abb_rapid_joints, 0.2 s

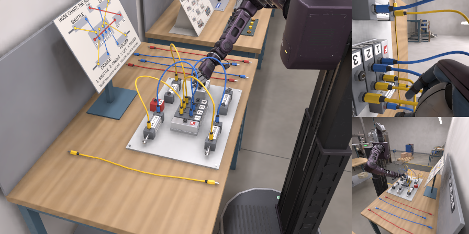R joints 39 70 -87 113 93 7 -93, 415 -177 1008, 73 9 -68, 1 99 14, 12, tips 13 22 105, 13 57 105, 5 36 63, -8 34 55, -18 33 51. Torso joints 873. Base. Camera 432 1050 1839, 4 -77 -64, -100 -5 -1
MoveAbsJ [38.6,70.5,-87.1,113.2,93.0,7.1,-92.9], vmax, fine, tool0;
g_MoveTo 11.6;
Set_thumb [12.8,22.3,104.7];
Set_index [12.9,56.8,105.4];
Set_middle [5.4,36.3,62.5];
Set_ring [-8.1,33.8,55.4];
Set_little [-18.0,32.6,50.6];
Set_torso [872.7];
Set_base [0.0,0.0,0.0];

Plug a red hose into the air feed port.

MoveAbsJ [38.4,78.6,-88.1,120.0,83.4,8.0,-83.2], vmax, fine, tool0;
Set_thumb [12.7,22.5,104.7];
Set_index [12.8,56.5,105.4];
Set_middle [5.4,36.4,62.7];
Set_ring [-8.1,34.0,55.1];
Set_little [-17.8,32.6,50.9];
